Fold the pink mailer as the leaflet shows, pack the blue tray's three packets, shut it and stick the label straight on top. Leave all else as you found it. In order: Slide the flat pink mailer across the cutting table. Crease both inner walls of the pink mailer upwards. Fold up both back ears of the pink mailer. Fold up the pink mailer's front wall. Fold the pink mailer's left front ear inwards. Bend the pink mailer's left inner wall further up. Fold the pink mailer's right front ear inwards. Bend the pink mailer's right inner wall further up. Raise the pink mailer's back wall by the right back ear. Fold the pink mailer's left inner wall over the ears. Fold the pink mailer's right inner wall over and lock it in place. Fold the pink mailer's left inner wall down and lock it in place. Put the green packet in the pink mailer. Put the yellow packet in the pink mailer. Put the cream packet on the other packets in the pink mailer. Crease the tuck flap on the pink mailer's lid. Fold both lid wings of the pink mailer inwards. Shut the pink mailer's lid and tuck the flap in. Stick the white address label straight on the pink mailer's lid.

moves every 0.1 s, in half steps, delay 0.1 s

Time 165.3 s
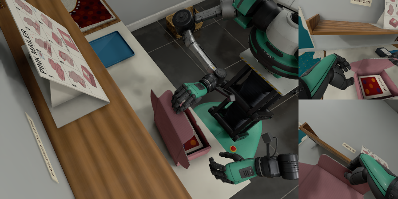C559 R530705360431549446459413472000t516541623i521553626m504551625r488550621l473551609e542699473 L562709315465574557584498555026t515474624i521433625m504433625r487432621l472430609e666718327

R500536504478500533500e513530494
R500536504476500533500e513528490
R500534504476502533500
R497534504476500533500
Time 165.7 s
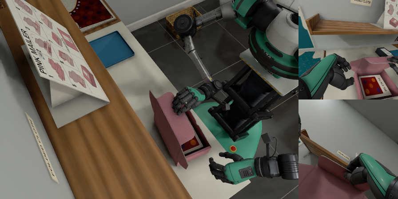C559 R531709361423523441481403487000t515540623i521552626m504551625r488551621l473551609e544705473 L562709315465574557584497555026t515474624i521433625m504433625r487432621l472430609e666718327

R497534504476500533500
R496534502476500533500
R496532502476500533500
R496530500476500533500
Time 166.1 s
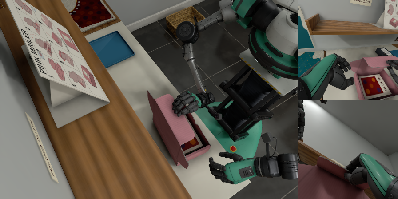C559 R531713361421494439506400502000t515540624i521551626m504551625r488552622l472552610e547710468 L562709315465574557584498555026t515474624i521433625m504433625r487432621l472430609e666718327

R495530498476500533500i498480490m501490495l502496498e526518448
hold
R498500501501500493500
R499484503513500472500
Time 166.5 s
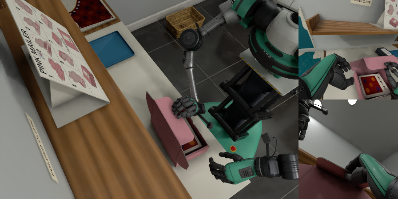C559 R531716361424473441523404514000t515539624i522551625m504551625r488552622l473552610e551713460 L562709315465574557584497555026t515474624i521433625m504433625r487432621l472430609e666718327

R499476503520500464500i497481491
R499476503521500466500
R498476501521500466500
R497476499521500466500e482478528
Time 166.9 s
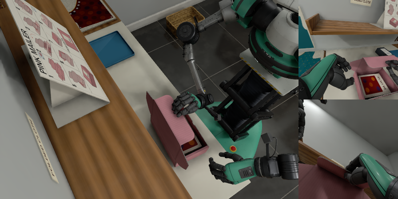C559 R531713361421500439501400500000t515539624i521551626m504551625r488552622l473551609e548710467 L562709315465574557584497555026t515474624i521433625m504433625r487432621l472430609e666718327

R497474499521500466500e484476523
R497476499521500466500e486476518
R495476498521500466500 L500498500
R495478498519500469500
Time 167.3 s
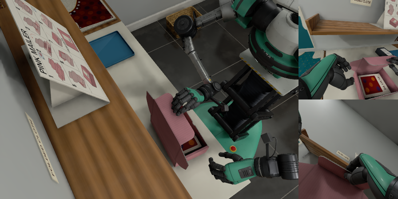C559 R531709361424528441477404484000t515539624i521551626m504551625r488551621l473550609e545706473 L562709315465574557584497554026t515474624i521433625m504433625r487432621l472430609e666718327

R496480497517500474500i498480490l500499500
R496482497514500478500
R496482495513500481500
R496484497510500484500
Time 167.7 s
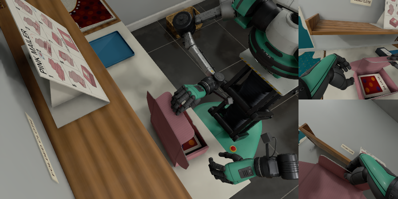C559 R530706361431548446460412473000t516539624i522551626m504551625r488550621l473550609e543702474 L562709315465574557584497555026t515474624i521433625m504433625r487432621l472430609e666718327

hold
Rm501492496l501498499
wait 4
R503498501
hold
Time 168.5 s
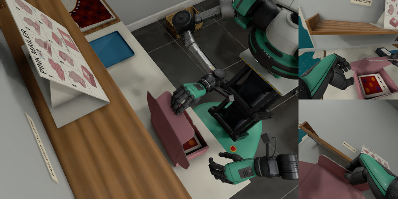C559 R529705360434553448456415470000t516539624i522551626m505551625r488550621l473549609e542701474 L562709315465574557584497555026t515474624i521433625m504433625r487432621l472430609e666718327

hold
R502498499
hold
hold
hold
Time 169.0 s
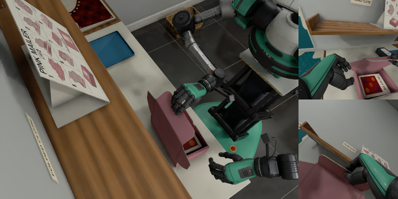C559 R530705360434553448456415470000t516539624i522551626m505551625r488550621l473549609e542701474 L562709315465574557584497555026t515474624i521433625m504433625r487432621l472430609e666718327

Rt501517494i498489496m500496498r500499499l501499500 Lt500502500i500497500m500497500r500498500l500498500
Rt500501500i500499500m500499500r500499500l500499500
Rt500499500i500501500m500501500r500501500l500501500 Ll500498500
Rt500499500i500502500m500502500r500502500
Rt500499499i500505500m500503499r500503500l500503500
Rt500498499i500503500m500503500r500504500l500504500
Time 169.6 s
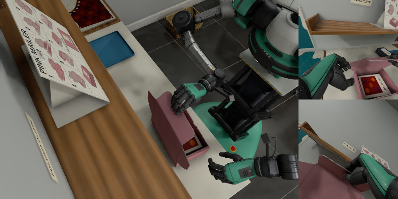C559 R530705360433553448456415470001t516536625i523553626m505552626r488551621l473550609e542701474 L562709315465574557584497555031t515476624i521430625m504430625r487430621l473428609e666718327

Rt500493499i500509499m500510500r500508500l499510500
Rt499488500i499513499m500512500r500513500l499518500
Rt499489501i499513500m500513500r500510500
Rt499494501r500510501l499511500
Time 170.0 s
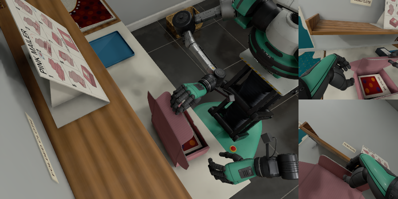C559 R530705360433553448456415470017t516530624i522562625m505561625r488560621l472561609e542701474 L562709315465574557584497555031t515476624i521430625m504430625r487430621l473428609e666718327

Ri499503500l500505500
Rm499502500r500504500
hold
hold
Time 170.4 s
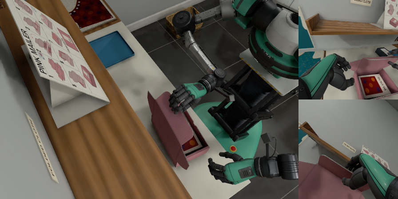C559 R530705360433553448456415470031t515524625i521570625m504570625r488570621l472572609e542701474 L562709315465574557584497555031t515476624i521430625m504430625r487430621l473428609e666718327

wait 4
R513494509498500501500
R535482528497500504500e498496510
R553474541496500506500e498496514
R559468545495500509500e498498514
